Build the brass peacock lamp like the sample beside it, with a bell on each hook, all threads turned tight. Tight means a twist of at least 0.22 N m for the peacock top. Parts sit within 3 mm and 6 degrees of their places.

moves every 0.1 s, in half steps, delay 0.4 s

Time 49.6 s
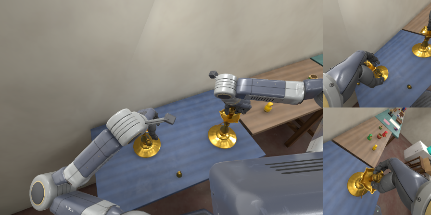C551 R566654367490600500585508551025t516526624i525566626m506566625r490543556l478541551e622596332 L485634335518598501504500400044t515483624i523424625m507423625r490460566l479461560e415625283

R501498502497398503500m501500500r500497504
R498498501497400503500r500498505l500501503e537542455 Le500498500
R498500501499400503500l500500504
R500500500502400499500l500500503
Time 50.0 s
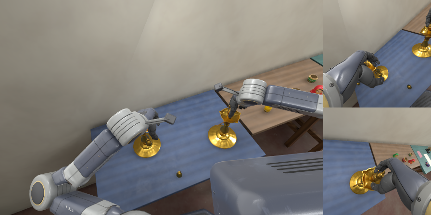C551 R566654367490599489522513597033t515523624i524571625m506571625r490542560l479539555e640607319 L485634335518598501504500400044t515483624i523424625m507423625r490460566l479461560e415625283

R499500498502400499500r500500501
R499500496502398499500e485530518
R497500497502394499500
R497498497502390499500
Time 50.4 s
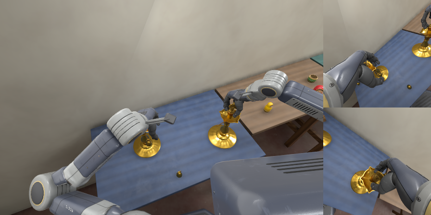C551 R566654368501599484442514580033t515523624i524571626m507571625r490540565l479539559e645616313 L485634335518598501504500400044t515483624i523424625m507423625r490460566l479461560e415625283

R499500496500388500500e453498555
R499500496500388500500e448482557
R499498496502390499500
R498498494502390499500e438474553
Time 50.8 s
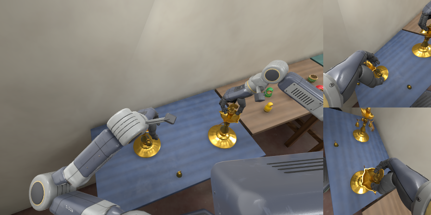C551 R566654368512599489402513514033t515523624i524571626m507571625r490540566l479539559e640622319 L485634335518598501504500400044t515483624i523424625m507423625r490460566l479461560e415624283

R498498494502390499500e442440546 Le500500500
R501498496502390499500e443410537
R502498495502390499500e442400527
R503498497502390499500e437408520
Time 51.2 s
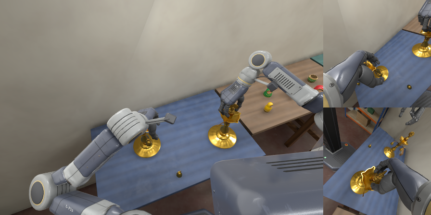C551 R566654367516599502423513437033t515523624i524571626m507571625r490540566l479539559e628618331 L485634335518598501504500400044t515483624i523424625m507423625r490460566l479461560e415624283

R501498497500390500500e438418511
R501500497500398500500e451444506
R503500497500416500500
R503500497500442500500e486492503
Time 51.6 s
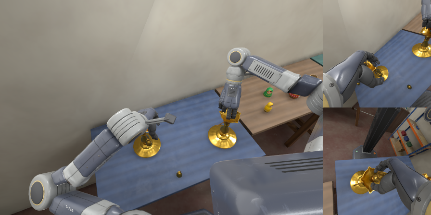C551 R566654368511599513484515402033t515523624i524571626m507571625r490540566l479539559e616598336 L485634335518598501504500400044t515483624i523424625m507423625r490460566l479461560e414624283

R501500497500472500500
R501498497500492500500
hold
hold
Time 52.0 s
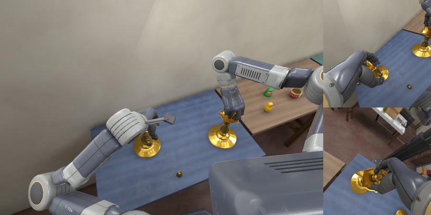C551 R566654367501599517544514412033t515523624i524571626m507571625r490540566l479539559e610590337 L485634335518598501504500400044t515483624i523424625m507423625r490460566l479461560e414624283

hold
hold
R502500499
hold
R501500497
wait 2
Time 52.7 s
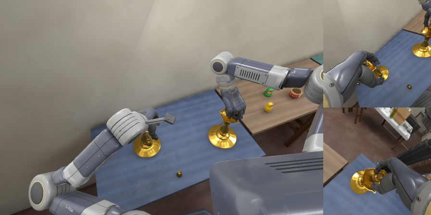C551 R566654367501599516548514413033t515523624i524571626m507571625r490540566l479539559e609590337 L485634335518598501504500400044t515483624i523424625m507423625r490460566l479461560e414624283

R499498498500502500500t500502500i500496500m500496500
R499498498500504500500t500509500i500494500m500495500
R499498498500506500500t500504500i500494500m500495500
R499498498500508500500t500504500i500494500m500495500
R501498497500514500500t500503499i500498499m500498499
R501500497500524500500t501517495i499492497m499493497r500500498l500500499
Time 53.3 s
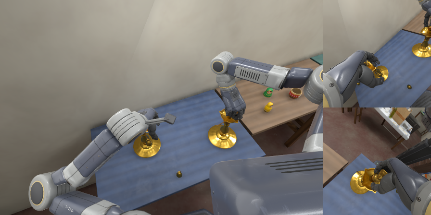C551 R566654368501599516546514412027t515525624i524568626m507568625r490540566l479539559e609590337 L485634335518598501504500400044t515483624i523424625m507423625r490460566l479461560e414624283

R499500498500542500500t503528489i498487495m499488494r500500497l501500497e503504501
R497498499500562500500t504532487i498485495m499485493
R497498499502588499500t504532487i497485495m499484493r500500497e523506492
R497498499503606501500t504532487i497484495m499483493r500500497l501500498
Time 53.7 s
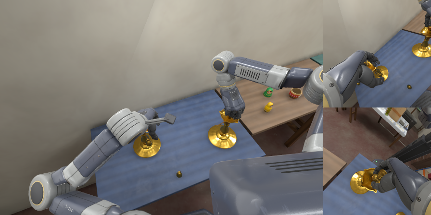C551 R566654368503599516536514408021t515528624i524563625m507565625r490540565l479539559e610591337 L485634335518598501504500400044t515483624i523424625m507423625r490460566l479461560e414624283

R497498499501614502500t505533486l500500498e558526478
R498500501501616502500t505533485i497484494r500500497l500500498e568538472
R500500500500618500500t505532486i497485494l500500498e575540461
R501500502502618499500t504532486m500484493r500501497l500501498e576532450
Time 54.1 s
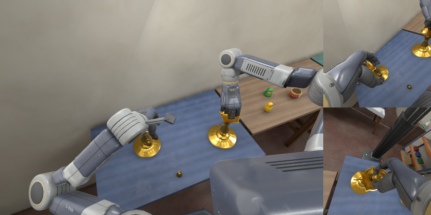C551 R566654368512599512476514404018t515530624i524562625m506565625r490540562l479539556e615592335 L485634335518598501504500400044t515483624i523424625m507423625r490460566l479461560e414624283

R501500502502618499500l500501498e571524443
R503500501500616500500e562516442
R503498501500610500500t504531487r499501499l500501499e550500444
R504498501500604500500t504529488i498486495m498485493l500501499e538494451
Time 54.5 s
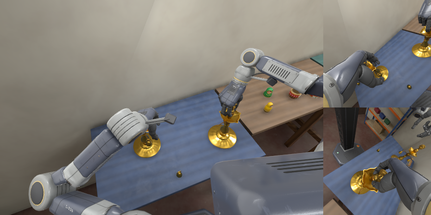C551 R566654368516599498411514458018t515530624i523562625m506565625r491540559l479540553e631600327 L485634335518598501504500400044t515483624i523424625m507423625r490460566l479461560e414624283

R504500499500600500500r499501499e530494458
R504500499500596500500t504528489i498487495m499486494r500501499l500501499e519494470
R504500499499594498500r500502499e511496483
R504500499499592498500e502502499
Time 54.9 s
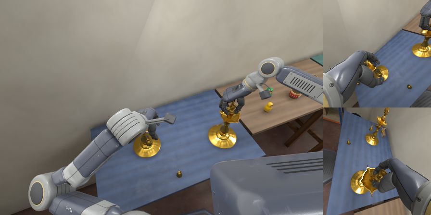C551 R566654368509599486408514537018t515530624i524562625m507565625r490541557l478541552e643601315 L485634335518598501504500400044t515483624i523424625m507423625r490460566l479461560e414624283

R503498497500592500500e492504513
R503498497500596500500e482516532
R503500497499602498500t504529488i497485495m499484493e469522551
R503500497499608498500
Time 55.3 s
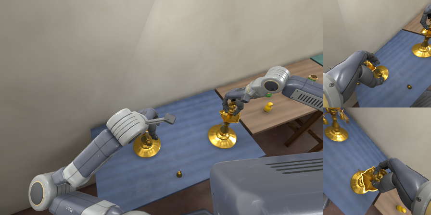C551 R566654368499599484454514588018t515530624i524563625m507565625r490543556l478542551e646601310 L485634335518598501504500400044t515483624i523424625m507423625r490460566l479461560e414624283

R502500495500614500500
R502498495500616500500
R502498495498618501500e422476561
R502500495498610501500e427466547
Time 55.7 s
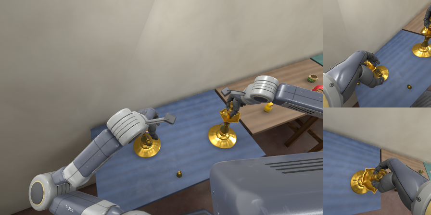C551 R566654368488599489527514595018t515530624i524563625m507565625r490543556l478542551e639603319 L485634335518598501504500400044t515483624i523424625m507423625r490460566l479461560e414624283

R502498493500590500500e442476533
R502498493500562500500e460486520
R502498495500530500500t503528489i498486495m499485494
hold
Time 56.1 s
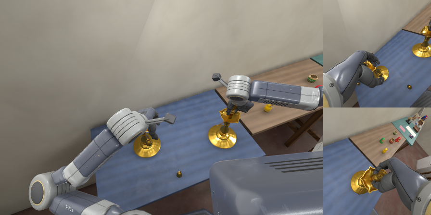C551 R566655368484599503593514535018t515530624i524563625m507565625r490543556l478542551e624597332 L485634335518598501504500400044t515483624i523424625m507423625r490460566l479461560e415624283

hold
hold
R501498497498496501500t501516495i498493498m499492497
R501498497499488503500t500502500i500499500m500499500
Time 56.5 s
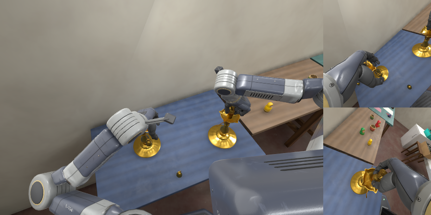C551 R566654368486599507598513515018t516530624i524563625m507565625r490543556l478542551e619595334 L485634335518598501504500400044t515483624i523424625m507423625r490460566l479461560e414624283

R503498497501470502500t500499500i500501500m500501500
R503500497501450502500t500498500i500503500m500503500e531518485
R502500499500422500500t499497500i500504500m500504500e549534476
R501500502500400500500t499495500i500506500m500506500r500499502l500499501
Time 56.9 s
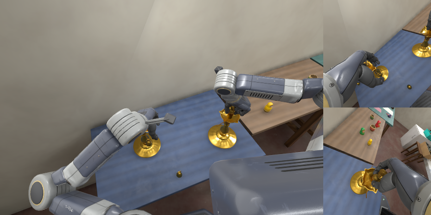C551 R566654368485599506597513519020t516529624i524563625m506565625r490543556l478542551e619595334 L485634335518598501504500400044t515483624i523424625m507423625r490460566l479461560e414624283

R501498502501392502500t499496500m500503500r500498504l500498504
R500498500500390500500i499503500r500497505l501498506
R500498500500392500500r500499506l501499503
R498500501500394500500l500500502
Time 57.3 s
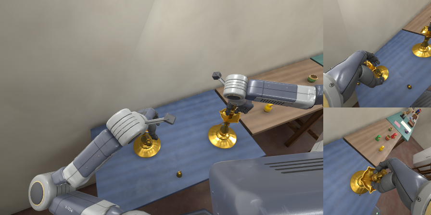C551 R566655368484599495566514574031t516524624i525569625m506570625r490542557l478542551e629600328 L485634335518598501504500400044t515483624i523424625m507423625r490460566l479461560e414624283

R498500501501396502500r500500504l500500502
R500498500501398502500r500500502e525544470
R499498498502400499500r500500502
R497498499502400499500l501500501
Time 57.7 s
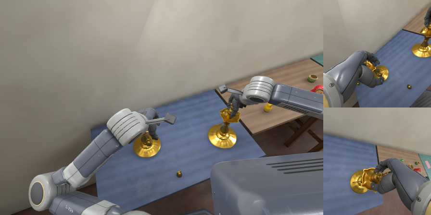C551 R566655368493599485493515599033t515523624i524571625m506571625r490541563l478540556e642608317 L485634335518598501504500400044t515483624i523424625m507423625r490460566l479461560e414624283

R497500497500398500500
R497500497500394500500l500500501e472524535
R497500497500390500500
R499498496502388499500l500499501e455496552
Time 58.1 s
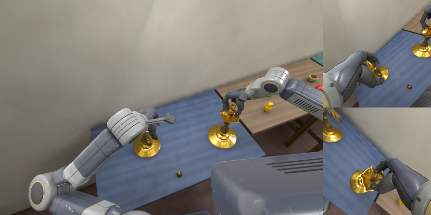C551 R566654368503599484434514574033t515523624i524571625m506571625r490541565l478540558e645617313 L485634335518598501504500400044t515483624i523424625m507423625r490460566l479461560e414624283

R499498496502388499500e449482554
R499498496500390500500
R498500494500390500500e436476554
R498500494500388500500e441440544 Le500502500
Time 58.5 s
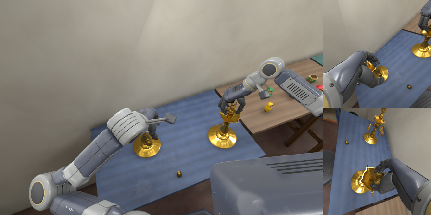C551 R566654368515599492401514492033t515523624i524571625m506571625r490541566l478539559e637621322 L485634335518598501504500400044t515483624i523424625m507423625r490460566l479461560e415624283

R501500496502390499500e444414534
R502498495502390499500e441402525
R502498495500390500500e436406518
R503498497500390500500e443436514
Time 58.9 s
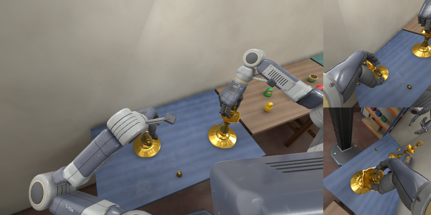C551 R566655368516599504432514428033t515523624i524571625m506571625r490541566l478539559e625613333 L485634335518598501504500400044t515483624i523424625m507423625r490460566l479461560e415624283

R501498497500400500500
R501498497498418501500e477490506
R503500497498444501500
R504500499500474500500
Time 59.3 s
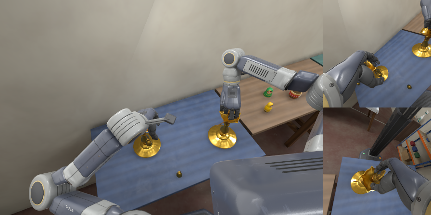C551 R566654368507599516516514402033t515523624i524571625m506571625r490541566l478539559e613595337 L485634335518598501504500400044t515483624i523424625m507423625r490460566l479461560e415624283

hold
hold
hold
R497500497500504500500t500505500i500495500m500495500
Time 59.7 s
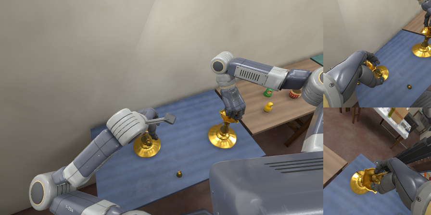C551 R566654368501599516548514413033t515523624i524571625m506571625r490541566l478539559e610593338 L485634335518598501504500400044t515483624i523424625m507423625r490460566l479461560e415625283

R497500497500506500500
R497498499502506499500i500495500m500495500
R499498498502508499500t499504500i500494500m500495500
R501498497500514500500t499504500i500498500m500499500
R501500497500524500500t500501500e500498500
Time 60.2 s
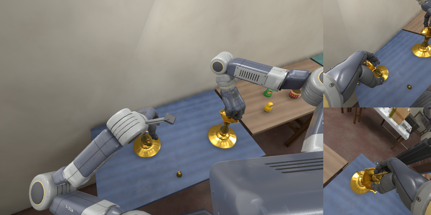C551 R566655368501599516546514412026t516526624i524567626m506567625r490541566l478539559e610593338 L485634335518598501504500400044t515483624i523424625m507423625r490460566l479461560e415625283

R500500500500542500500t502517495i499492497m500492496r500500499l501500499e498480494
R499500498501562502500t505532487i498484494m499484493r500500497l501500497
R499498498501588502500t507541480i497479492m499479490e524500489
R500498500501606502500t506534485i497483494m499483492r500500497l501500497
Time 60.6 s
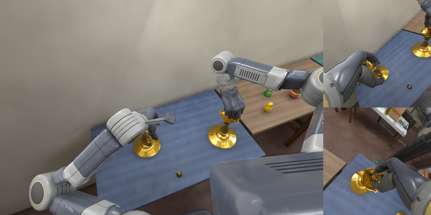C551 R566654368504599516535514408023t514527625i524565626m506566626r490541566l478539559e610593338 L485634335518598501504500400044t515483624i523424625m507423625r490460566l479461560e415625283

R500498500500614500500m499484493r500500497l501501497e556524478
R500498500500618500500t506535484i496483494m498482492e570538471
R500498500502618499500r500500497l500500498e576544463
R502498499503616501500t506532486i497484494m499484493l500500498e578540451
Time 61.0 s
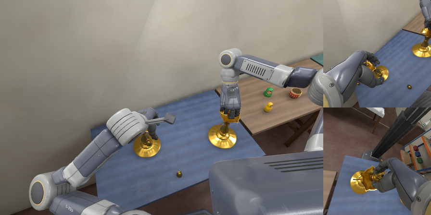C551 R566655368513599510465514407019t514530624i525563625m507564625r490540562l479539556e615592335 L485634335518598501504500400044t515483624i523424625m507423625r490460566l479461560e415625283

R502498499503616501500t505529488i497485495m499486494r500501497l500500498
R502498499500616500500t505527489i497486495m499487494l500501498e564514440
R501498497500614500500t505525490i497487496m499488495r500501498e552508443
R502498499502608499500t505524491r499501498l500501499e543498447
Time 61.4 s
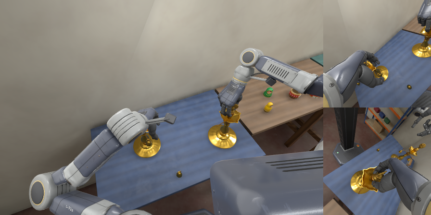C551 R566655368516599496406514468019t515530624i524564625m506564625r490540559l479540553e631600327 L485634335518598501504500400044t515483624i523424625m507423625r490460566l479461560e415625283

R501498497502600499500t505525490l500501499e527492461
R501498497500594500500t504524491r500501499e518496473
R501498497500592500500t503520494i499489497m500491497r500502499l500501500e510502486
R501498496500592500500t503523492i499488496m500490496e500500500
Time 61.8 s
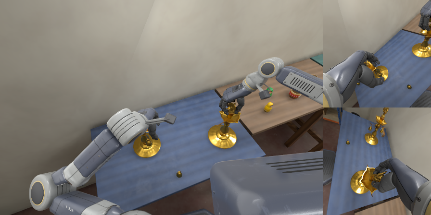C551 R566655368510599486409514539020t515529624i523564625m506564625r490541557l479541551e643601314 L485634335518598501504500400044t515483624i523424625m507423625r490460566l479461560e415624283

R501498496500594500500m500489496e489502517
R501500496499598498500t504526490i498486495m500487495e480528539
R501498496499604498500t505530488i497485495m500486494e464540559
R501498496500610500500t505531487i497484494m499485493
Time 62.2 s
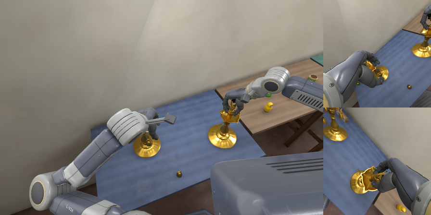C551 R566655368497599484463514592020t515529624i524564625m506564625r490543556l478542551e646601310 L485634335518598501504500400044t515483624i523424625m507423625r490460566l479461560e415625283

R499498496500614500500e432480571
R499498496497616499500e422460568
R501498496497618499500t505532486e417452559
R501498496499608498500e423458546
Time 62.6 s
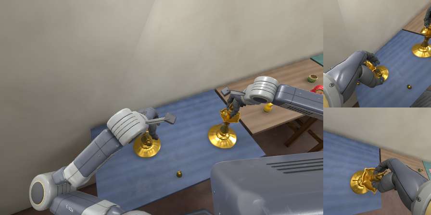C551 R566655368487599490529513595019t515529624i524564625m506564625r490543556l478542551e639606320 L486634335518598501504500400044t515483624i523424625m507423625r490460566l479461560e415625283

R501498496499590498500e437468533
R501498496497560499500
R501498496498528501500t503527489i498486495m501487494
Rt502521493i498490497m501490496
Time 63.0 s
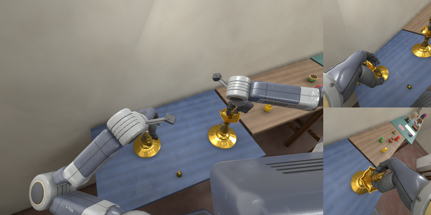C551 R566655368484599505593513534018t516530624i524563625m505564625r490543556l478542551e623597332 L485634335518598501504500400044t515483624i523424625m507423625r490460566l479461560e415625283

hold
hold
hold
R499498498500496500500t501516495i499492498m500493498
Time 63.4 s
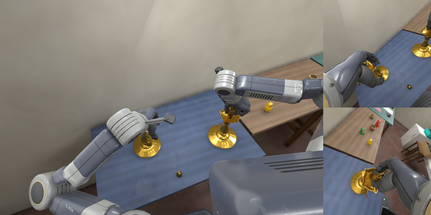C551 R566655368485599507598514515019t516530624i524563625m506564625r490543556l478542551e619596334 L485634335518598501504500400044t515483624i523424625m507423625r490460566l479461560e415625283

R499498498500490500500t500506498i500497499m500497499
R501498497500472500500t500499500i500501500m500501500
R502498499500450500500t500498500i500502500m500502500e529512486
R500498500498422501500t499497500i500503500m500503500e547528477
R500500500498402501500t499496500i500504500m500504500
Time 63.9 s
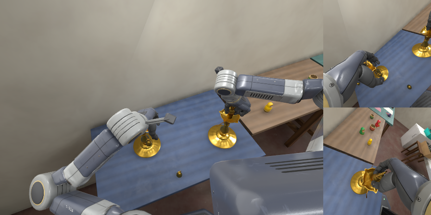C551 R566655368485599506597513518020t517529624i524564625m506564625r490543556l478542551e619596334 L485634335518598501504500400044t515483624i523424625m507423625r490460566l479461560e415625283

R502500499500392500500t499495500i500505500m500506500r500498504l501498502
R500498500500390500500t499497500i500503500r500499503l500499503e571540443
R500498500500392500500m500501500r500498507l501498506
R500500500500394500500r500499504l500499504
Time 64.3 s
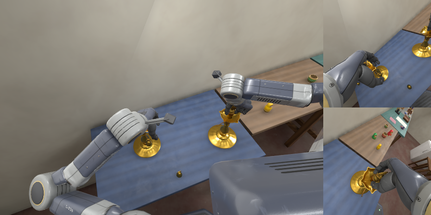C551 R566655368484599498580514558026t516526624i524567625m506567625r490543556l478542551e629599329 L485634335518598501504500400044t515483624i523424625m507423625r490460566l479461560e415624283

R497500499500396500500e538542457
R497498499501398502500r500500502l500500502
R497498499503400501500
R499500498502400499500r500500502e497538503
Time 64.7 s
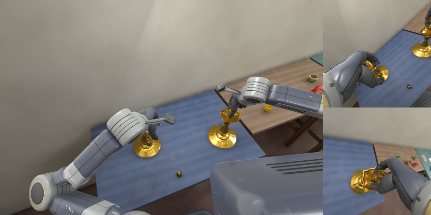C551 R566655368491599486503515599033t515523624i524571625m506571625r490541562l479540556e642609317 L485634335518598501504500400044t515483624i523424625m507423625r490460566l479461560e415625283

R499500498499398498500r500500502l501500502
R497498499500392500500
R497500497500390500500r500499501e458520549
R498500494502388499500r500499501e455494552
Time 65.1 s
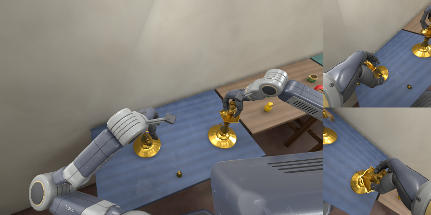C551 R566655368501599484442514580033t515522624i524571625m506571625r490541564l478539558e645617313 L485634335518598501504500400044t515483624i523424625m507423625r490460566l479461560e415625283

R498498494502388499500e449484554
R499498496500390500500e440482557
R499500496500390500500e436474554
R499500496502390499500e440442547 Le500500500
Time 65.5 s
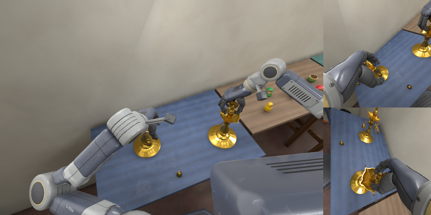C551 R566655368514599491401514503033t515522624i524571625m506571625r490540566l479539560e637621322 L485634335518598501504500400044t515483624i523424625m507423625r490460566l479461560e415625283

R500498494502390499500e441414538
R502498495500390500500e436400529
R502498495500390500500e436406518
R503498497500390500500e443438514
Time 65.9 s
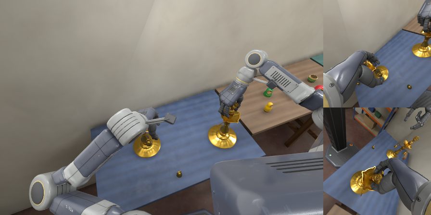C551 R566655368516599504431514429033t515522624i524571625m506571625r490540566l479539560e625613333 L485634335518598501504500400044t515483624i523424625m507423625r490460566l479461560e415624283

R501498497500400500500
R501500497500418500500e475486507
R503500497500444500500
R503500497500474500500
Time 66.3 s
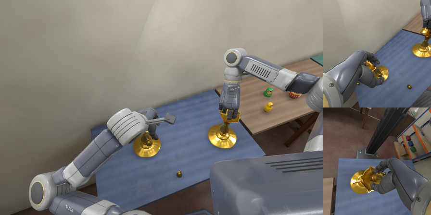C551 R566655368510599514495514401033t515522624i524571625m506571625r490540566l479539560e613595337 L485634335518598501504500400044t515483624i523424625m507423625r490460566l479461560e415624283

hold
hold
hold
R500498500500502500500t500508500i500495500m500495500
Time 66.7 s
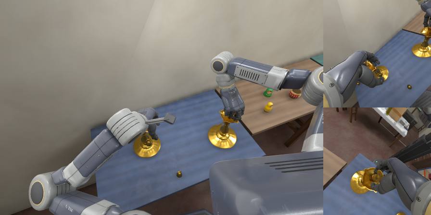C551 R566655368501599517546514412033t515522624i524571625m506571625r490540566l479539560e610593338 L485634335518598501504500400044t515483624i523424625m507423625r490460566l479461560e415624283

Rt500510500
R499498498500504500500t500504500i500495500m500495500
R499498498500508500500t500499500i500495500m500495500
R499498498500514500500t500508498i499496499m500496499
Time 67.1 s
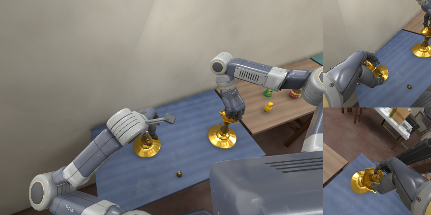C551 R566655368501599516546514412027t515526624i524568625m506568625r490540566l479539560e610593338 L485634335518598501504500400044t515483624i523424625m507423625r490460566l479461560e415624283

R499498498500524500500t502525491i498488496m500489495r500500497l500500498e500500500
R499500498500542500500t505540481i497480492m499482490e499486496
R499498498500564500500t506542478i497478491m499480489r500500497l501500497e506488494
R499498498502588499500i497478491m499479490r500500497e522498490
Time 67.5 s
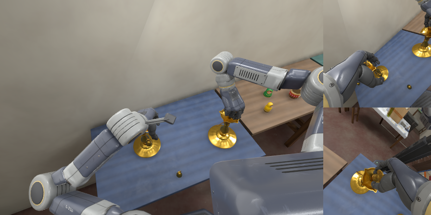C551 R566655368502599516541514410022t515528624i524565626m506565626r490540566l479539560e610593338 L485634335518598501504500400044t515483624i523424625m507423625r490460566l479461560e415624283

R499498498503606501500t508541479r500500497l501500498
R499498498503614501500t508540480r500500497l500500498e558528479
R500498500500618500500t508537483i495481493m499481491r500500497l500500498e568538472
R500498500500618500500t508533485i496483494m499484492l500500498e575542461
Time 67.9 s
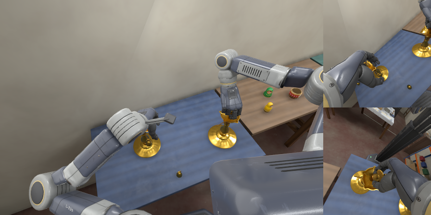C551 R566655368510599513496514401018t513531623i525564625m506565625r490540563l479539557e612591336 L485634335518598501504500400044t515483624i523424625m507423625r490460566l479461560e415624283

R500498500502616499500t508529488i496486495m498486494r500501497l500501498e576538452
R502498499502616499500t507526490m498487495l500501498
R502498499502616499500t507525491i497487496l500501498e565514439
R502498499502614499500m500488495r499501499e555508440
